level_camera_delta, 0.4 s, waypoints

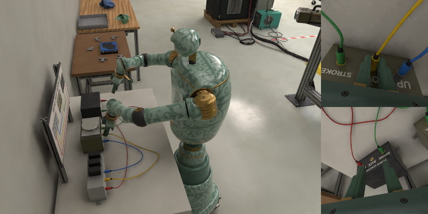R -297 958 1437, -34 93 9, -25 0 -97, 32. L -336 1121 1206, -34 94 -8, 20 -1 -98, 14. Base. Camera 1180, 0 61 79, 100 0 0

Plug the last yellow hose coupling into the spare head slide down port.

R501500500 L501499500500500500518 B500500500
